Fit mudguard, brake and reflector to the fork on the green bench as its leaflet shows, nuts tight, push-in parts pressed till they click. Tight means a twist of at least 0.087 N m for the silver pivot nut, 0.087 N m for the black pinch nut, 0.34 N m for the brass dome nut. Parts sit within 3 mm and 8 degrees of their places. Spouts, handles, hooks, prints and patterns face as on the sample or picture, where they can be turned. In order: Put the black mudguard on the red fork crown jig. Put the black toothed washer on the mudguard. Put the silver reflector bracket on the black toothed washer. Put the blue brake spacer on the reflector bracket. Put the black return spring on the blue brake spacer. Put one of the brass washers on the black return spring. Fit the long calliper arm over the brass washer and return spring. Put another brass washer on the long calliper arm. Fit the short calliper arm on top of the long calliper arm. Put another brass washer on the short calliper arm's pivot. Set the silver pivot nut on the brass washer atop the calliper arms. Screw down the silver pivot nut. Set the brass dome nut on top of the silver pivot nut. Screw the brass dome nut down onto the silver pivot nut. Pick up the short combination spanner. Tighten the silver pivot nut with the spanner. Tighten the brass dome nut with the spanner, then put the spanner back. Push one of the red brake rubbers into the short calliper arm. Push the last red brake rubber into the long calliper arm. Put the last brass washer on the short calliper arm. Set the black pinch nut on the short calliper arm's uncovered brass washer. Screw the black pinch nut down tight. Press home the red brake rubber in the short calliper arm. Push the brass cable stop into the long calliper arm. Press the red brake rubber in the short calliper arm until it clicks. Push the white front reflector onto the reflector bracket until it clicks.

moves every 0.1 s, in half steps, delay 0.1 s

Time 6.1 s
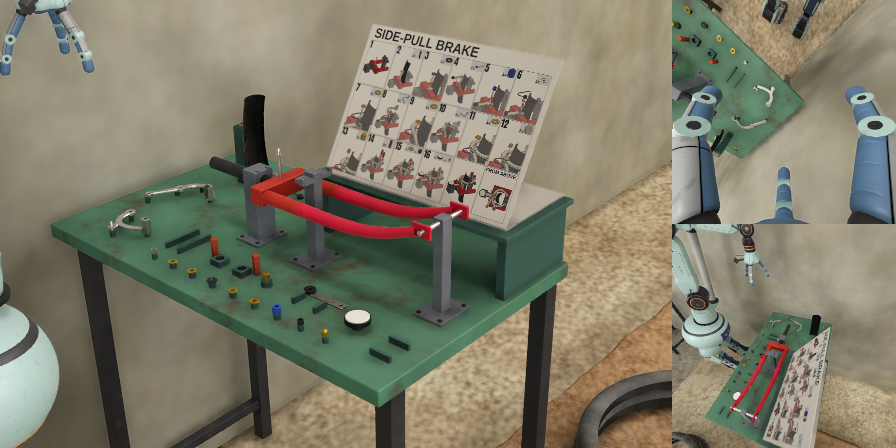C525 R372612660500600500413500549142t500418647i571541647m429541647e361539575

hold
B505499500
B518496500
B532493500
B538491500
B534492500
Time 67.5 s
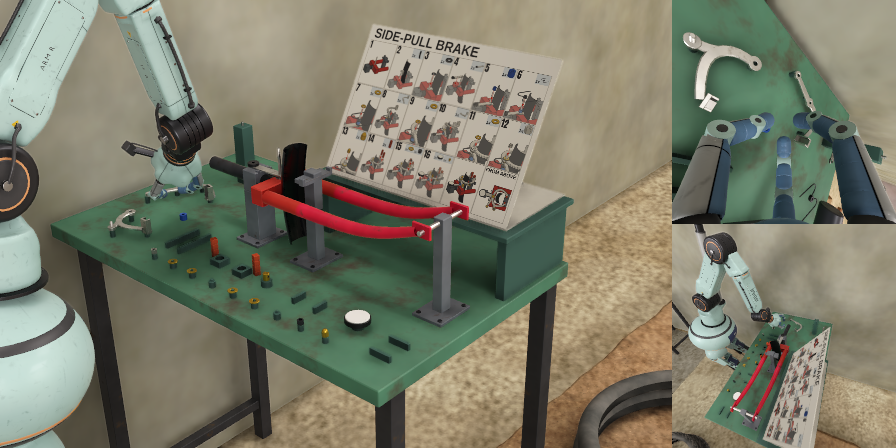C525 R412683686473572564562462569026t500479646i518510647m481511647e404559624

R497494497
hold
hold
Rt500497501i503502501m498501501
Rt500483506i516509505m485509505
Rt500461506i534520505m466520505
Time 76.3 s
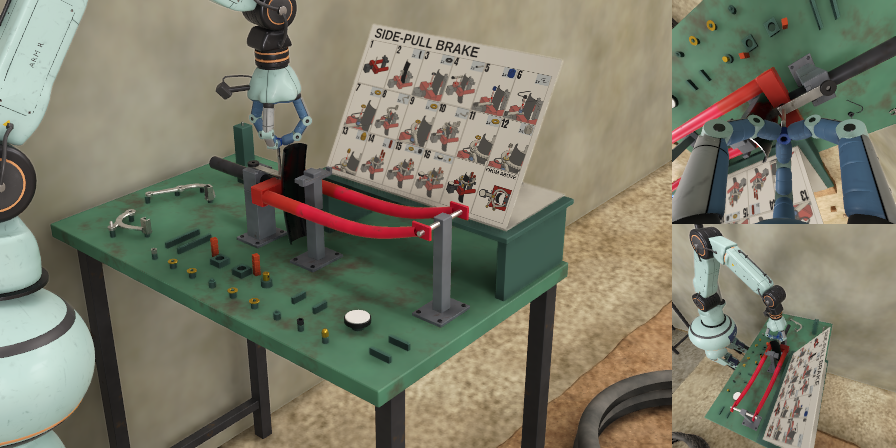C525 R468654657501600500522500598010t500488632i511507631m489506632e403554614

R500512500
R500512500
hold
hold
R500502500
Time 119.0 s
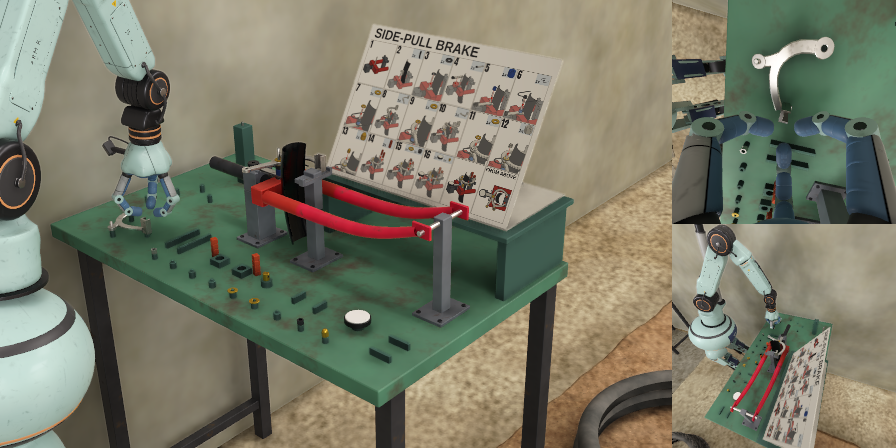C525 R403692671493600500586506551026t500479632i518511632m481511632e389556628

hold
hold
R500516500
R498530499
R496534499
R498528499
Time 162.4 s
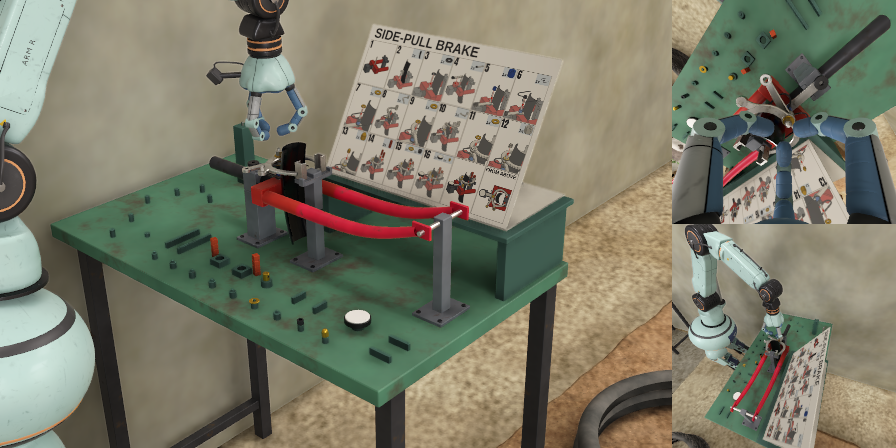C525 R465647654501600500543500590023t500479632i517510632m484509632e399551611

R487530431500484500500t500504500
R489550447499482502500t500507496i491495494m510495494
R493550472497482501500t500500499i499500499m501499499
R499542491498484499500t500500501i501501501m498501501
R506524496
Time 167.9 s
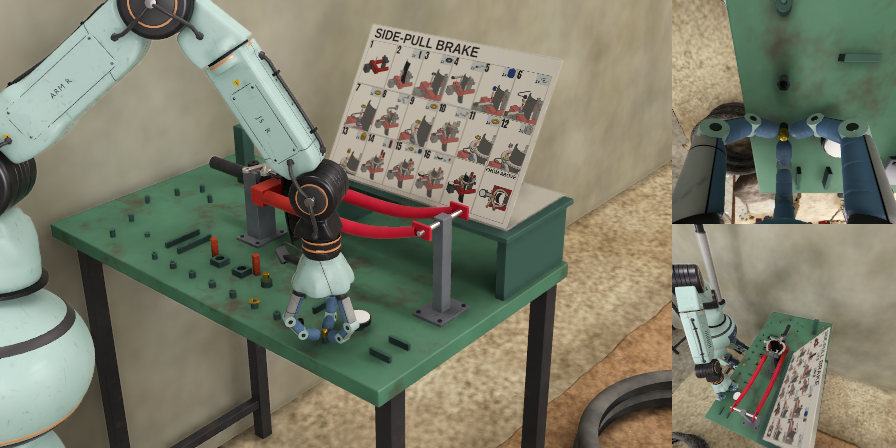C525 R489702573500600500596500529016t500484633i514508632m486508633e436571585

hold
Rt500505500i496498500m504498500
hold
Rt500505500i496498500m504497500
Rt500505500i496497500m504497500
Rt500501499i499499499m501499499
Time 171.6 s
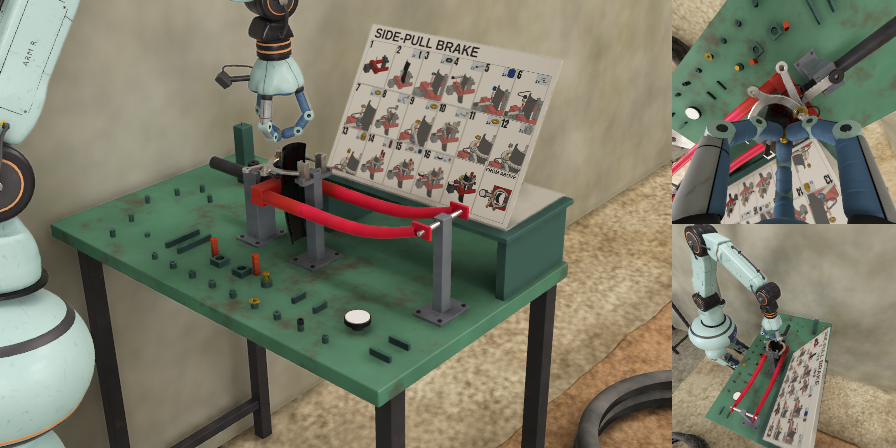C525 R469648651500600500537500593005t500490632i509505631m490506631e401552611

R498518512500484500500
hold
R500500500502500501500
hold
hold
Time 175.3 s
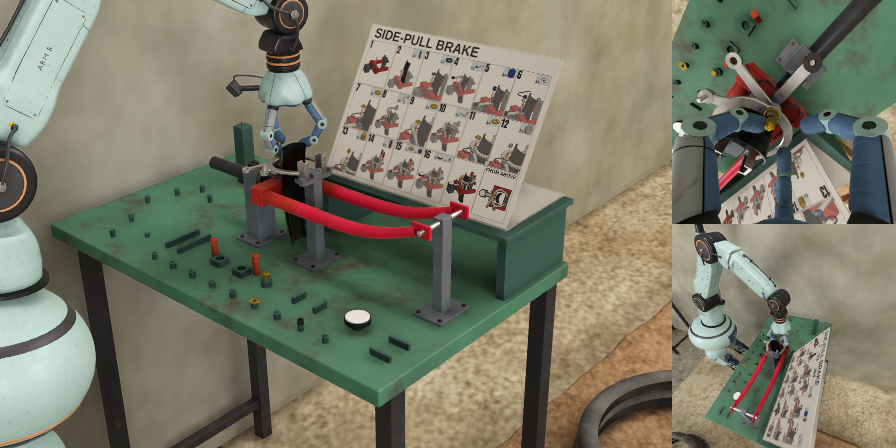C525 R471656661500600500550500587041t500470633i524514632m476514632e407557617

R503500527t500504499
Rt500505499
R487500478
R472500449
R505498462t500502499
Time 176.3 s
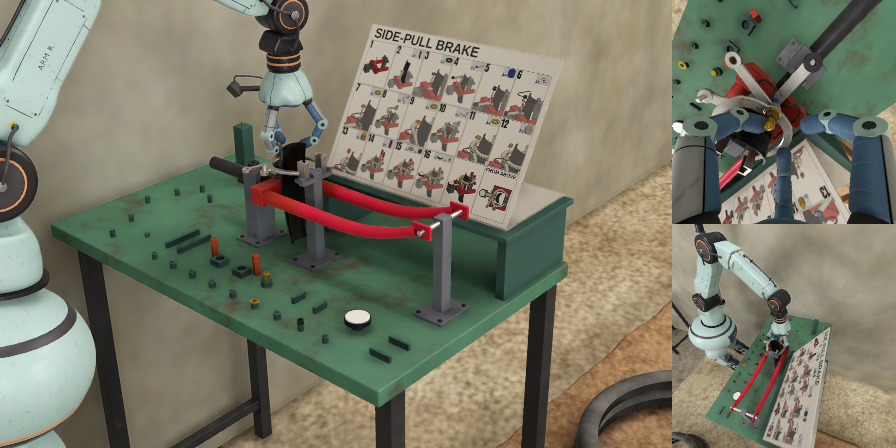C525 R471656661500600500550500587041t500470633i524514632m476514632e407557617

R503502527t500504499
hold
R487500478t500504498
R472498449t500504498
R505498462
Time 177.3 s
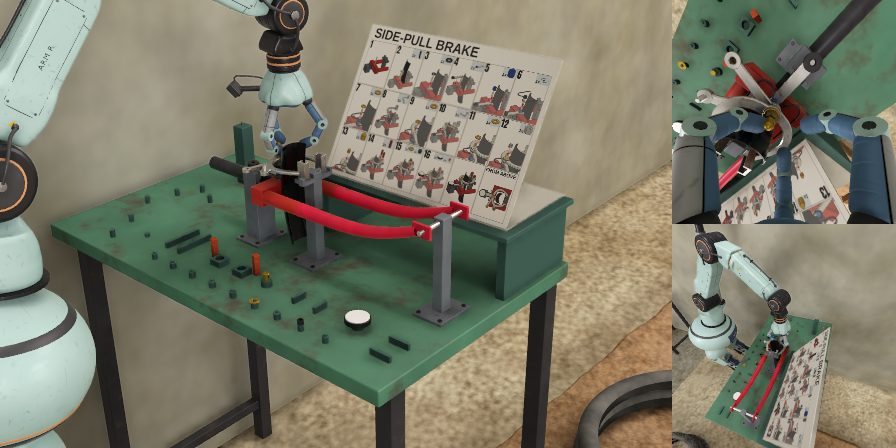C525 R471656661500600500550500587041t500470633i524514632m476514632e407557617

R502502529t500504499
hold
R487500478t500505498
R472498449
R504498461
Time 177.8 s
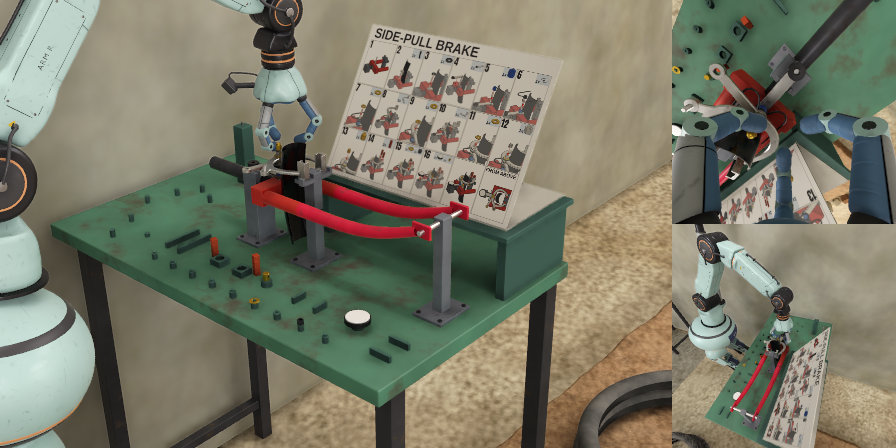C525 R469656664500600500550500586039t500473632i524514632m476514632e406557617

R543500492t500499500
R530504517t500498501
R491502524
R477498523
R485498529
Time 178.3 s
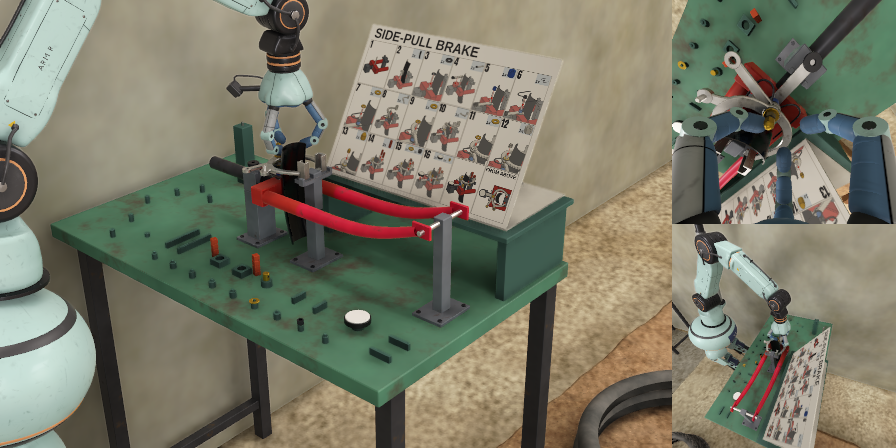C525 R471656661500600500550500587041t500470633i524514632m476514632e407557617

R502500529
Rt500505498
R485500477t500505498
R470500449
R505498462t500502499
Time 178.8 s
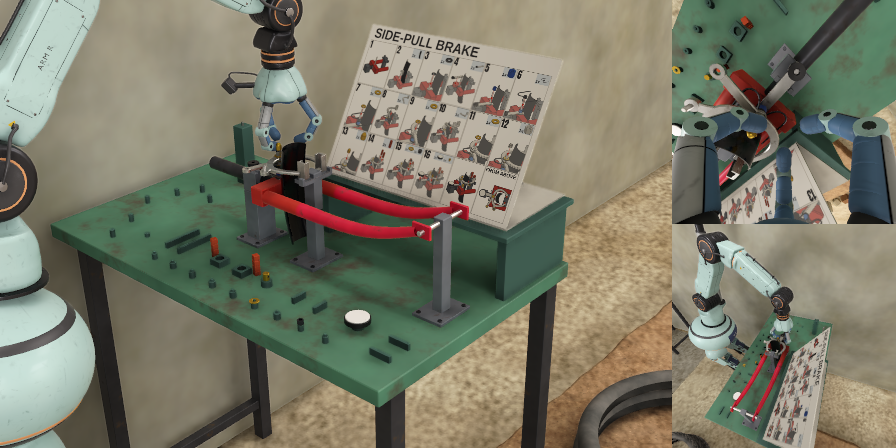C525 R469656664500600500550500586039t500473632i524514632m476514632e406556617

R545498493t500499500
R531502515t500498501
R492502523
R478498526
R485500529
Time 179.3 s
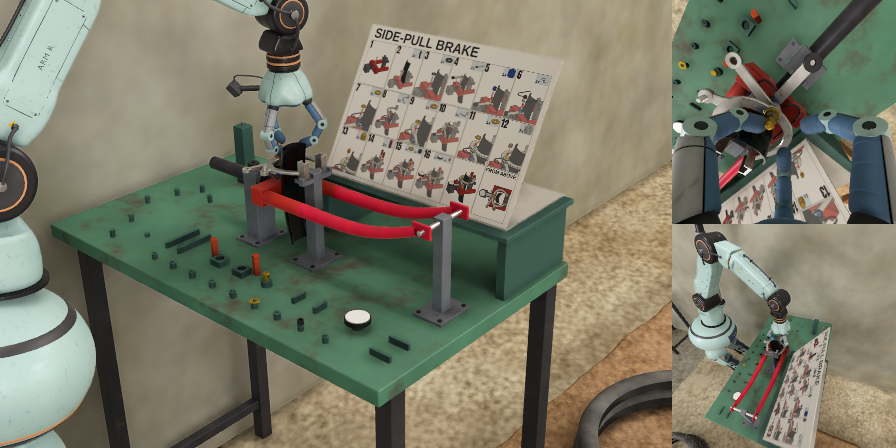C525 R471656661500600500550500587041t500470633i524514632m476514632e407557617

R501502528t500504498
R507500515t500505498
R489500483
R471500456t500504499
R476498461
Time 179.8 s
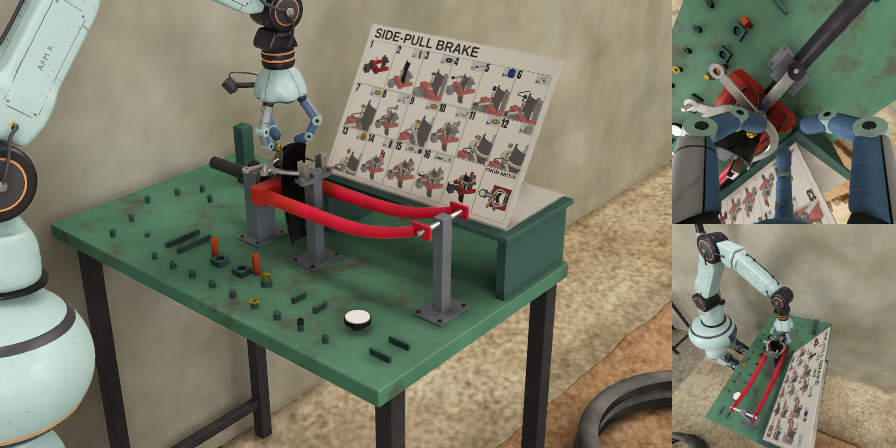C525 R469656665500600500550500586039t500473632i524514632m476514632e406557618

Rt500499500
hold
hold
R529500502
R552500502
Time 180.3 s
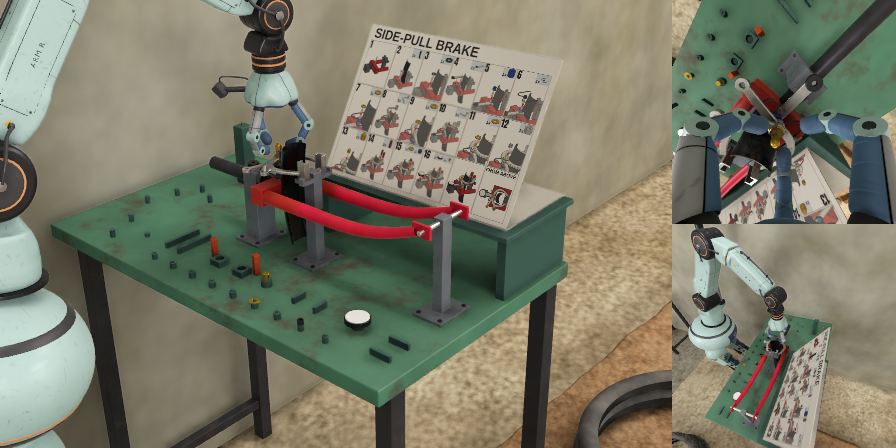C525 R466656660500600500550500586039t500473632i524514632m476514632e403554615

R528502510
R491500520
R478498524
R487500529t500503500
R501500528t500504499
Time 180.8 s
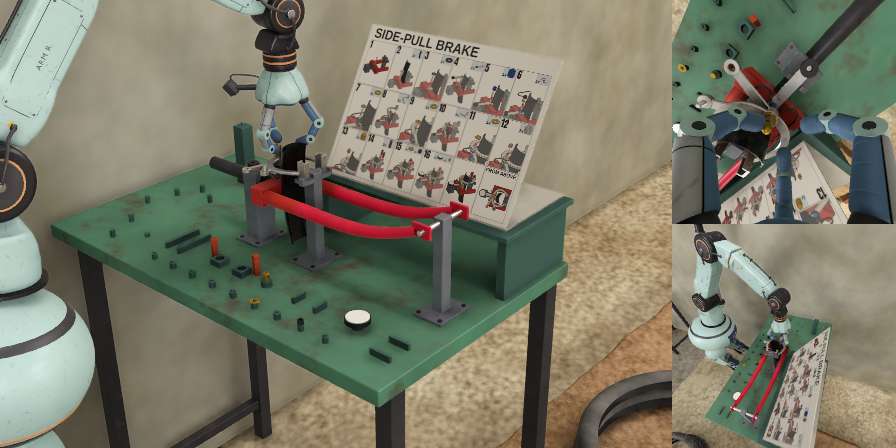C525 R470656662500600500550500587042t500469634i524514632m476514632e406557617

R505500515t500505498
R487500478t500504498
R472500449
R505498462t500501500
R545500493t500499501
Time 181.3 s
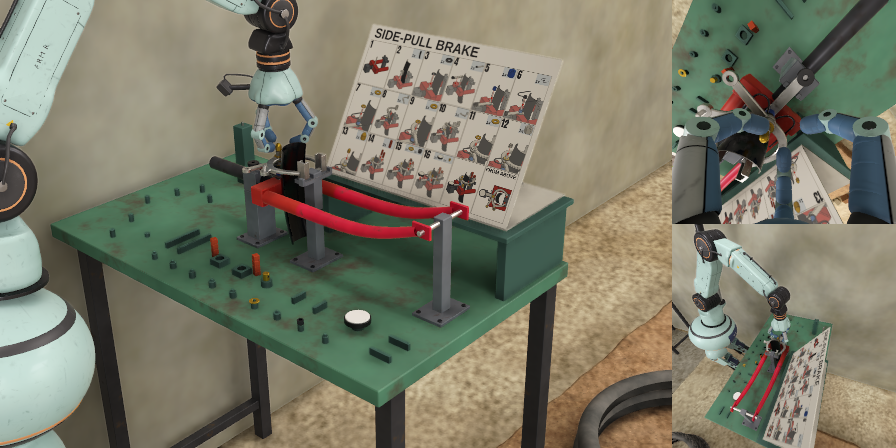C525 R467656661500600500550500586038t500474632i524514632m476514632e404555616

R530504517
R491502524
R476498525
R485500529
R502500529t500504498
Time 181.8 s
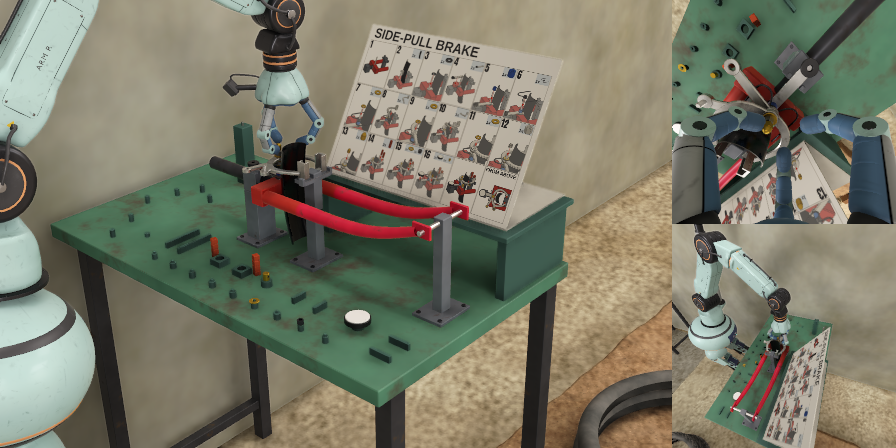C525 R470656662500600500550500587041t500469634i524514632m476514632e406557617

Rt500505498
R487500478t500505498
R472500449t500504498
R504498461
R543498492t500499500
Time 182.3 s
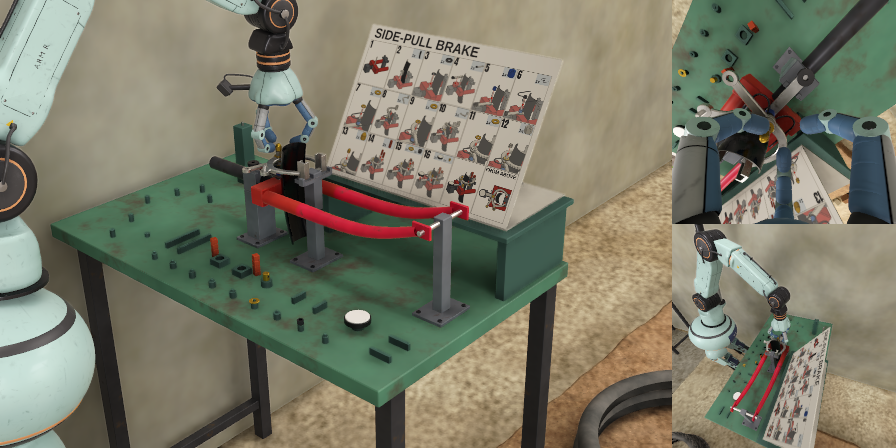C525 R467656661500600500550500586038t500474632i524514632m476514632e404555616

R531502515t500498501
R491502524
R476498525
R485500529
R503502527t500504499
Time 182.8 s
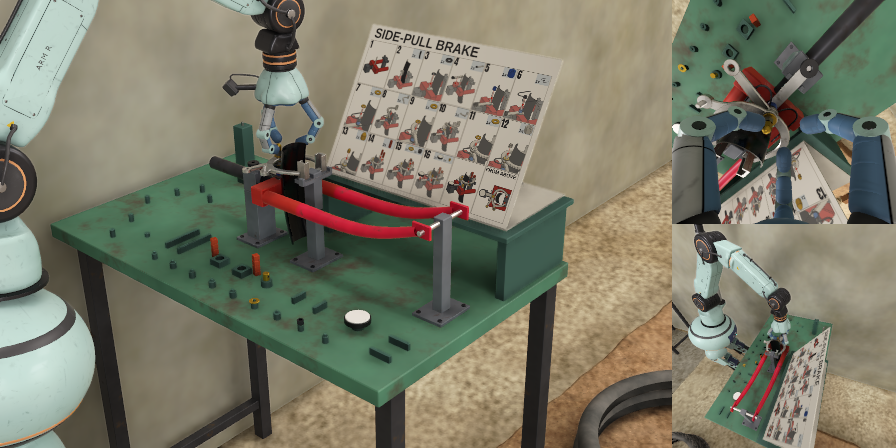C525 R470656662500600500550500587041t500469634i524514632m476514632e406557617

R507500515t500505498
R487500478
R470500449
R504498461t500501500
R545498493t500499500
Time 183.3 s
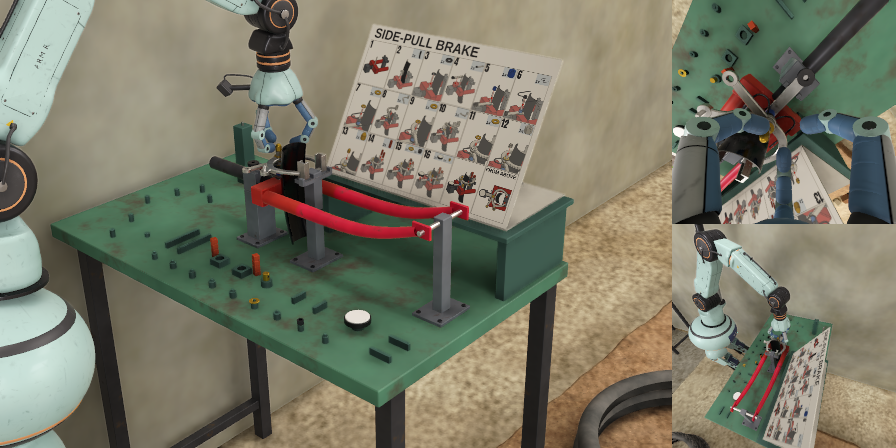C525 R467656661500600500550500586038t500474632i524514632m476514632e404555616

R532504518t500498501
R491502524
R477498523
R485500529t500503499
R501500528t500505498
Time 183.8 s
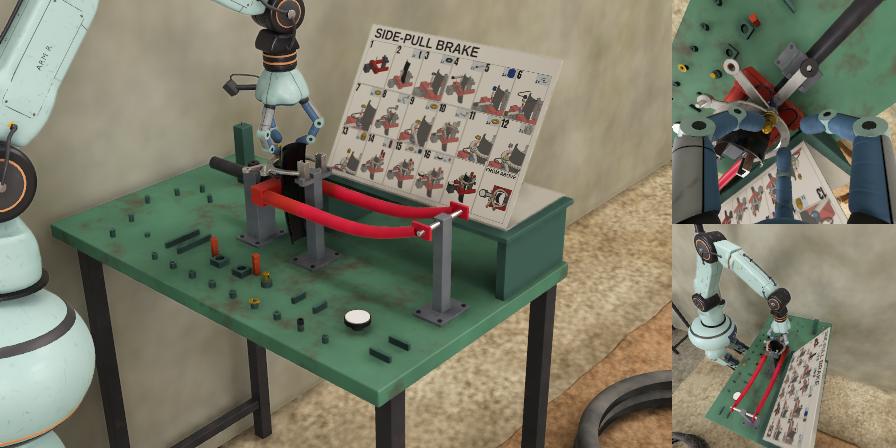C525 R470656662500600500550500587042t500469634i524514632m476514632e406557617

hold
R487500478t500505498
R472500449t500503499
R504498461
R544500495t500499501
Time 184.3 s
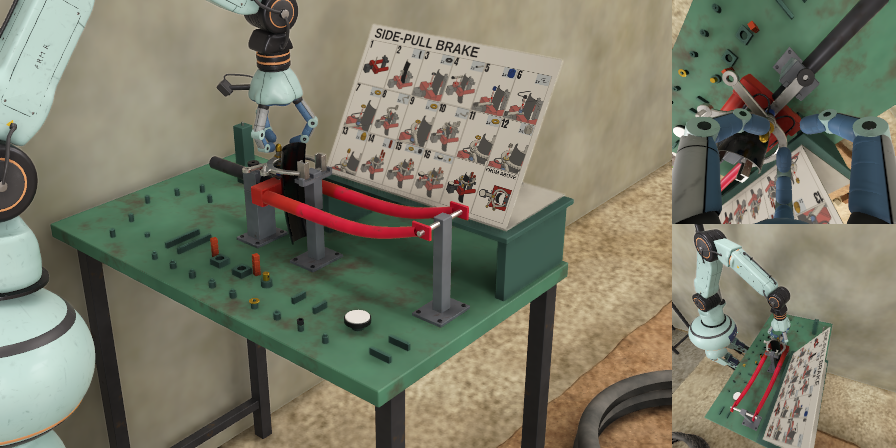C525 R467656661500600500550500586038t500474632i524514632m476514632e404555616

R530504517t500498501
R492502523
R477498523
R485500529
R502500529
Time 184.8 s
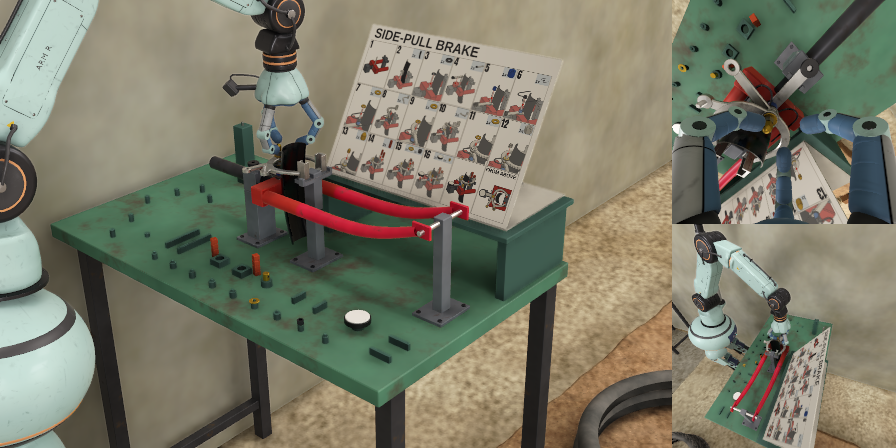C525 R470656662500600500550500587041t500469634i524514632m476514632e406557617

Rt500505498
R487500478t500505498
R472500449
R503498463
R543498492t500499500
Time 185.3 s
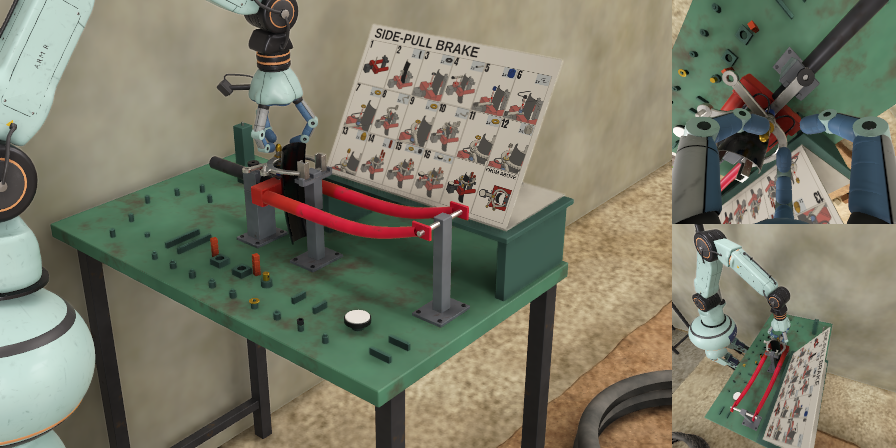C525 R467656661500600500550500586038t500474632i524514632m476514632e404555616

R530502517t500498501
R492502523
R476500525
R480500531
R498500529t500504499
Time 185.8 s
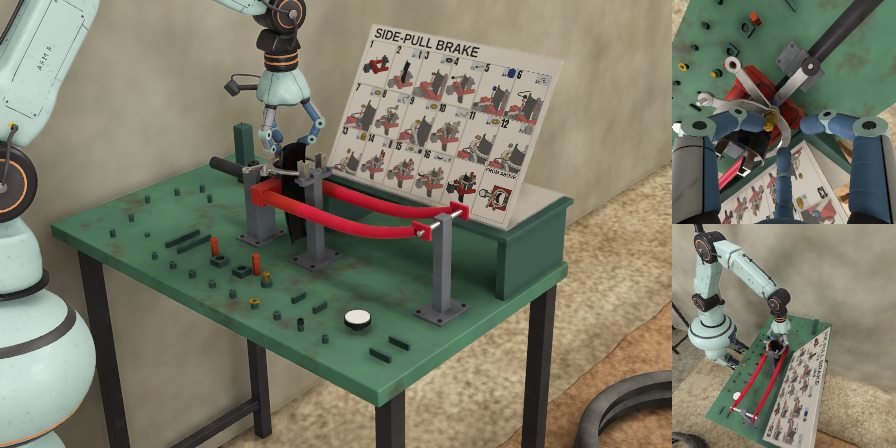C525 R470656662500600500550500587042t500469634i524514632m476514632e407557617

R507502517t500505498
R491502484t500505498
R471500456
R474498461
Rt500499500
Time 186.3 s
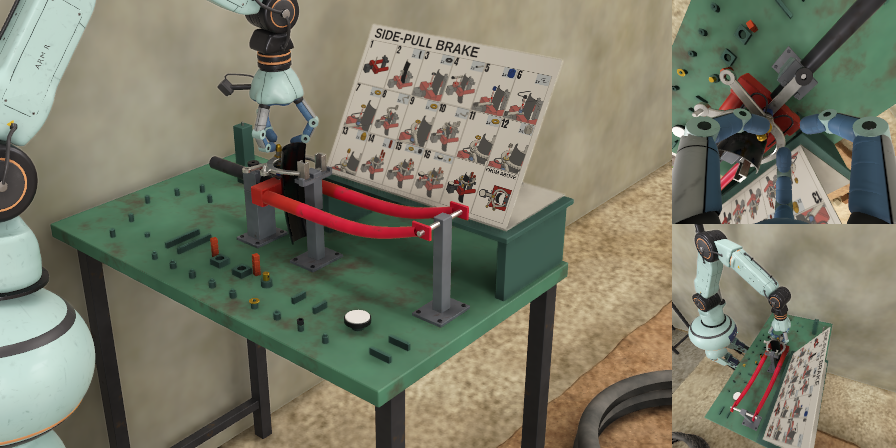C525 R467656662500600500550500586038t500474632i524514632m476514632e404555616

R500502500t500498501
hold
Rt500504500i496498500m504498500
R497492503500508500500t500505500
R496488511500516500500i496498500
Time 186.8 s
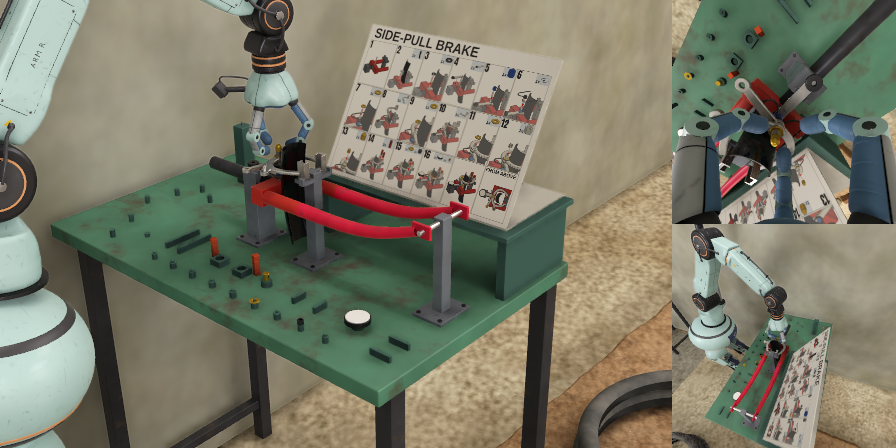C525 R466656660500600500550500586037t500474633i523514632m477513632e403554615

R490492528500526500500t500503500i496497500m504498500
R483498547500532500500t500498500i500499500m500500501
R475504568500536500500t500503498i494496497m507496497
R471506581500536500500t500502500i499499500m502499500
R467508590500536500500t500505498i493496497m507496496
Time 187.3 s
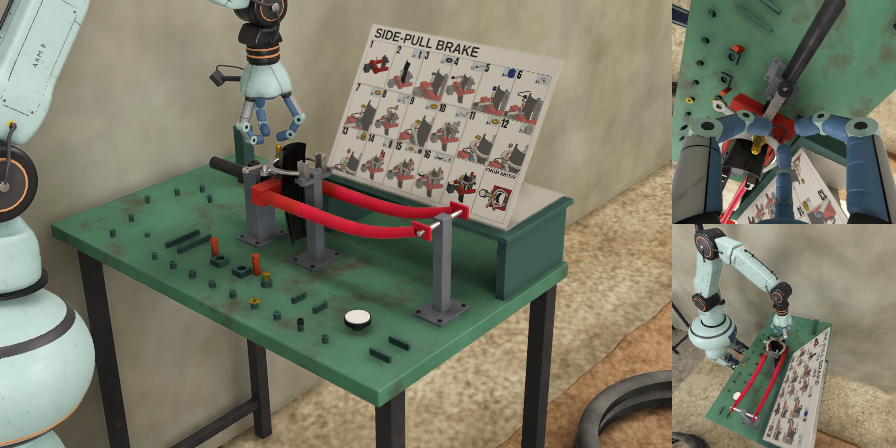C525 R462655669500600500570500572027t500478632i518510632m482511632e403555619

R465508596500536500500t500499501i501501501m499500501
R464508600502536501500t500499501i502501502m498501502
R462510599502536501500
R465510596503536499500
R465508596501536498500
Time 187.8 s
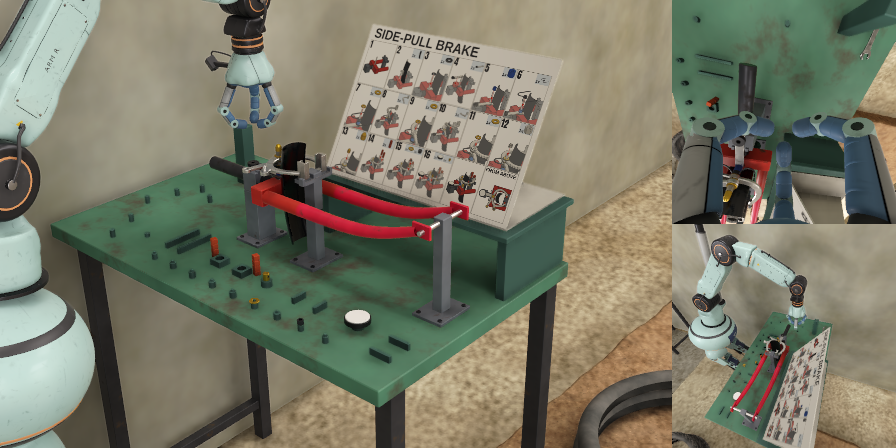C525 R453657695500600499589500545023t500479632i517510632m483510632e403563631

R467506590500536500500
R468508588502536501500
R469508586502536501500
R469508585503536499500
R470508583503536499500
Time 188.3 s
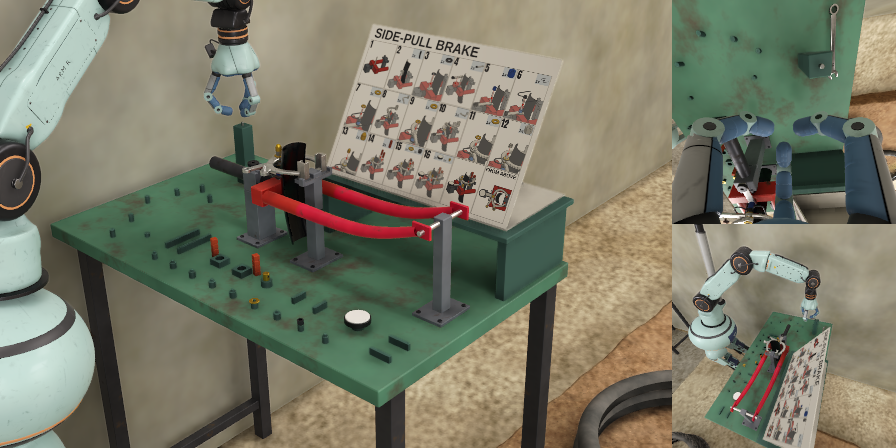C525 R444659719500600499599500512024t500479632i517510633m483510633e403577646

R472508577502534501500
R477506564502528501500
R483504547500522500500
R491502524
R497502508
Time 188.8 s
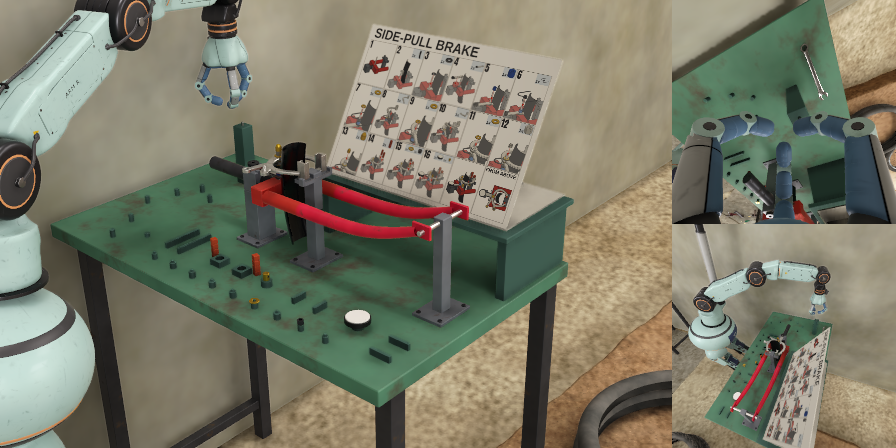C525 R437660738500600499599500484024t500479632i517510633m483510633e402596659

hold
hold
B504499500
B516496500
B531493500
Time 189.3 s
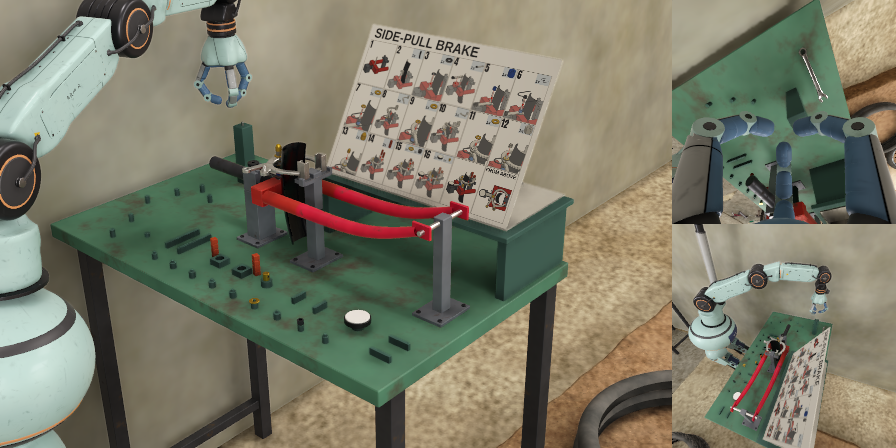C525 R437660739500600500599500483024t500479632i517510633m483510633e402598660

R506506506 B539491500
B535492500
B522495500
hold
hold
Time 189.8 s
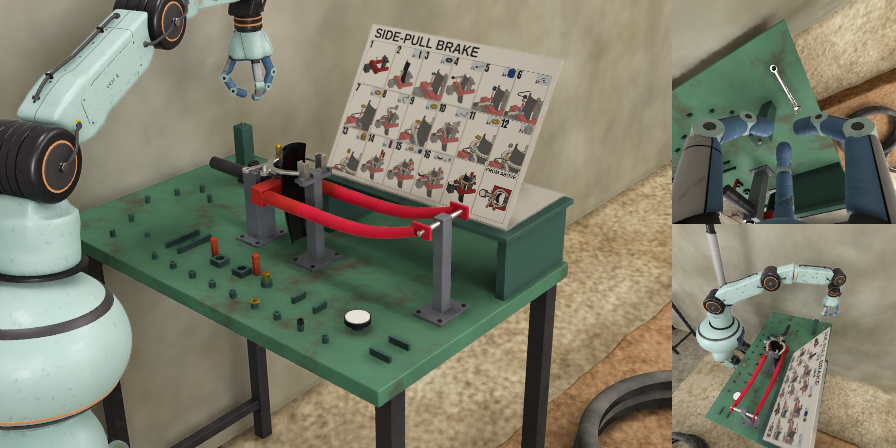C525 R449661752500600499599500483024t500479632i517510633m483510633e413598672

hold
hold
hold
hold
hold
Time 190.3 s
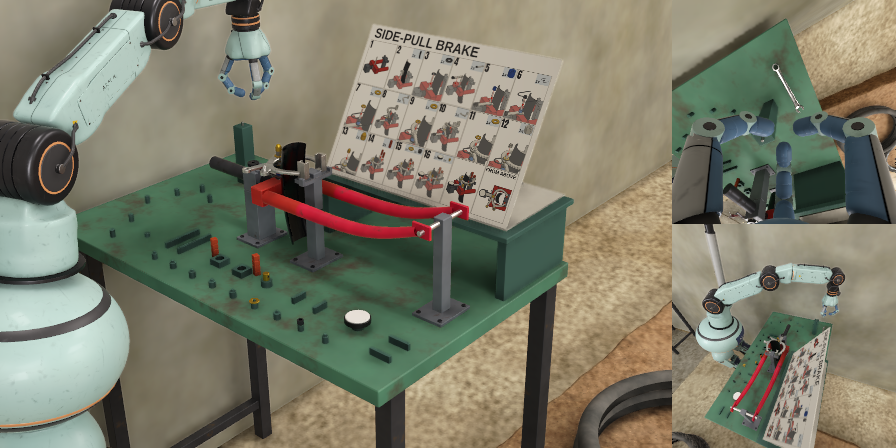C525 R448661751500600500599500483024t500479632i517510633m483510633e413598672

R497516509
R495534519
R493554525
R491566524
R493572519
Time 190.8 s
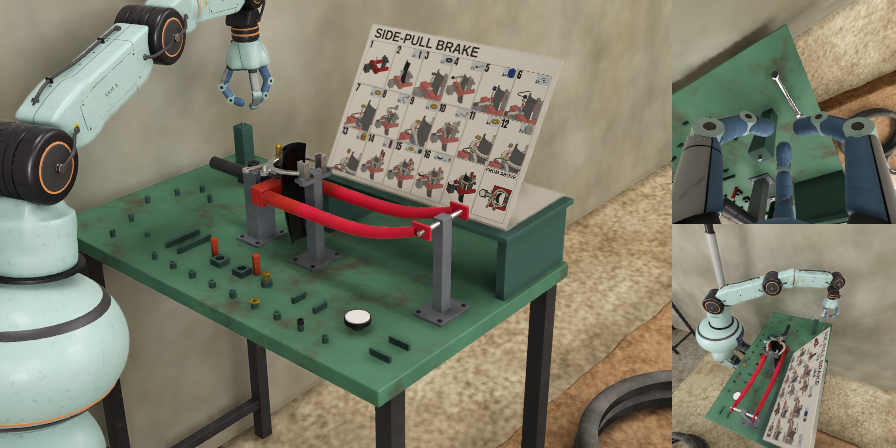C525 R447669755500600499599500483024t500479632i517510633m483510633e413606675

R495574509
R497570501
R497568497
R497568497
R497564497
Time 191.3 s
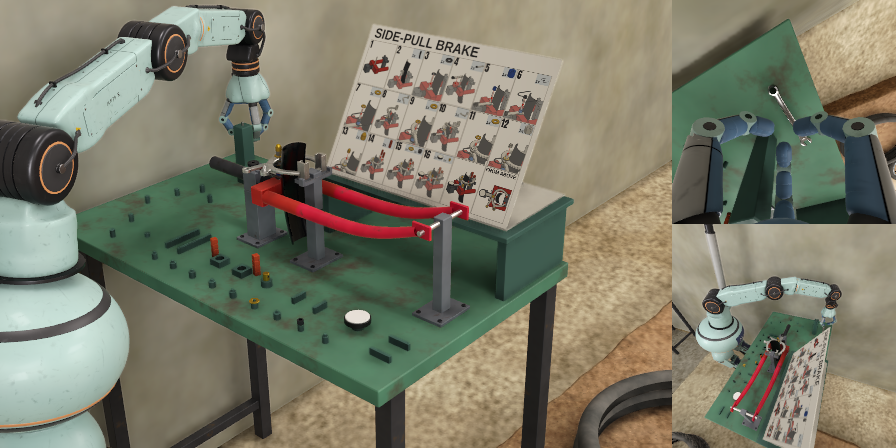C525 R445688756500600499599500483024t500479632i517510633m483510633e413614677

R499552497
R499540497
R500520500
hold
hold
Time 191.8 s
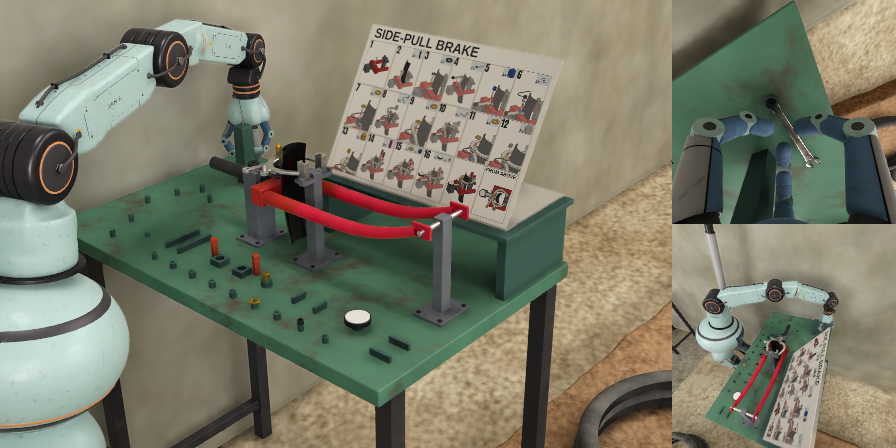C525 R445699756500600500599500483024t500479632i517510633m483510633e413617678

R499514497500502500500
R498526495
R497530497
R498524499
R498516499
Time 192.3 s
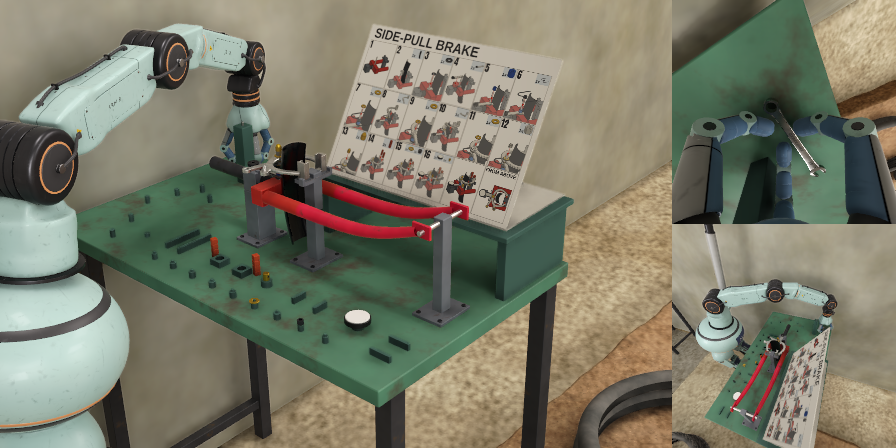C525 R444704755500600499598500482024t500479632i517510633m483510633e413618678

hold
hold
R500504500500500500500t500505500i496498500m504498500
hold
Rt500505500i496498500m504498500
Rt500504500i496498500m504498500
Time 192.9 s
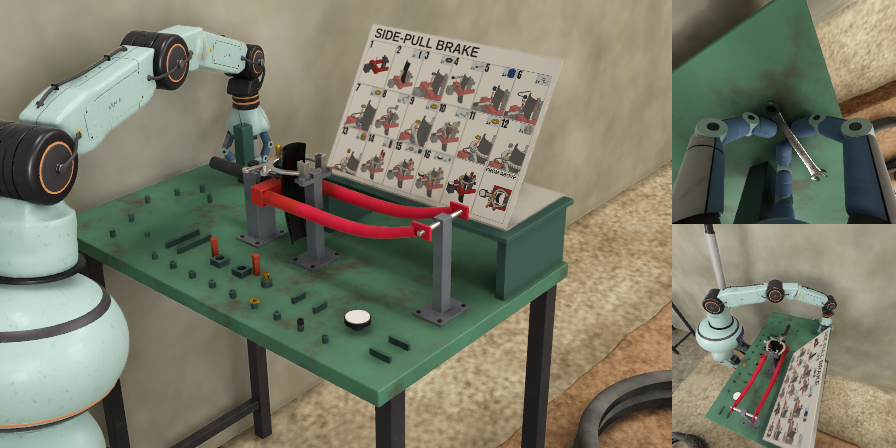C525 R444704755500600500598500482018t500483632i515508632m485509632e413619678

Ri501500500m504498500
R500504500500500500500t500504500m504498500
Rt500504500i501500500m504498500
R500504500t500504500m504498500
Rt500504500m504498500
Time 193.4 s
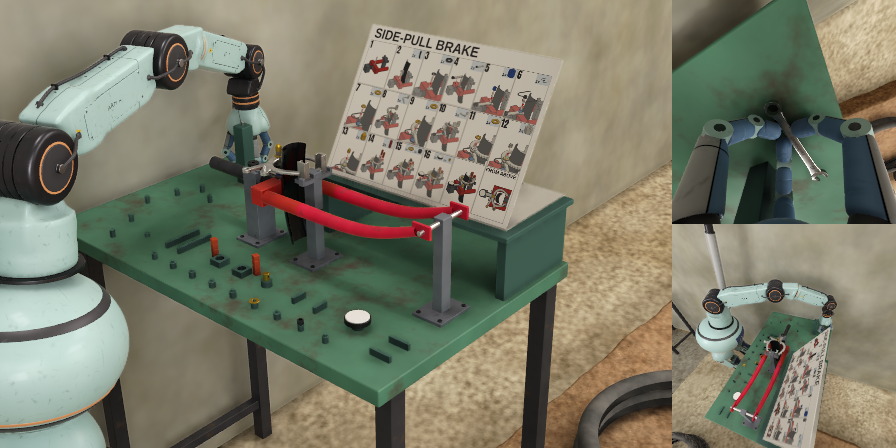C525 R444704755500600500598500482012t500488632i515509632m489506632e413618678

Rt500504500m504498500
Rt500504500m504498500
Rt500505500i499500500m505498500
Rt500503498i495497497m505498497
Rm504498496
Rt500504497i493496497m506497496
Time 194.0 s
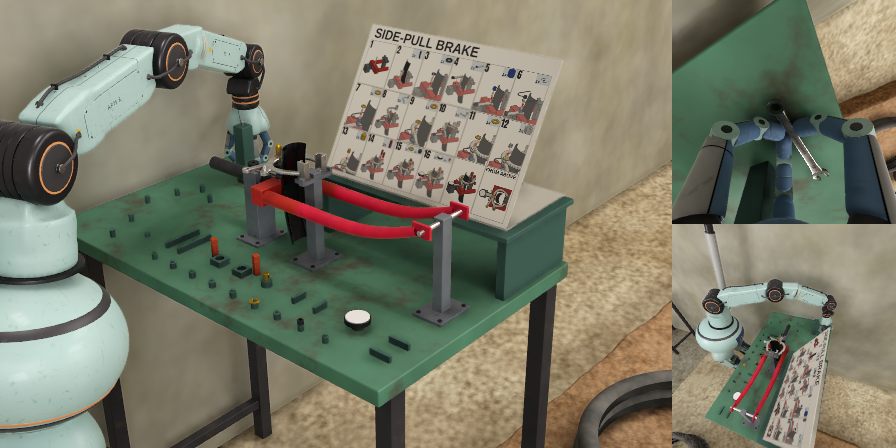C525 R444704755500600500598500482007t500492633i516510633m493504633e413618678

hold
hold
R500496500
R502486501
R502482501
R503480499
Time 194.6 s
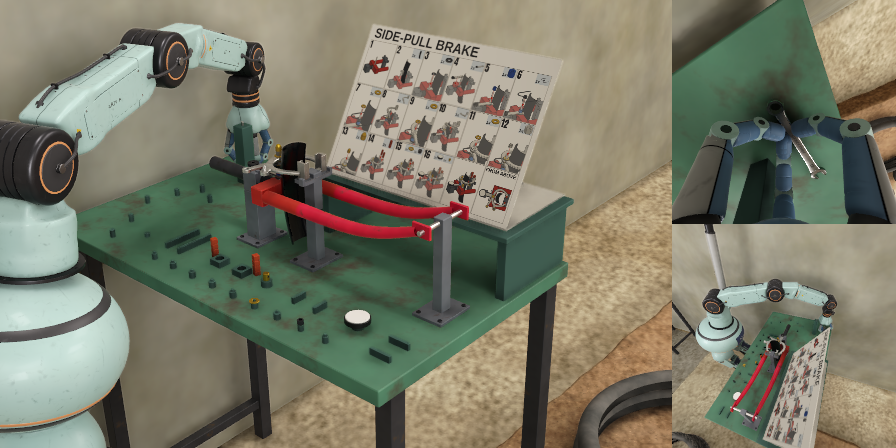C525 R445703756500600500598500482006t500492633i515509633m493504633e413618678

R503488499
R502494501
hold
hold
R509482499500494500500
R523460496500486500500
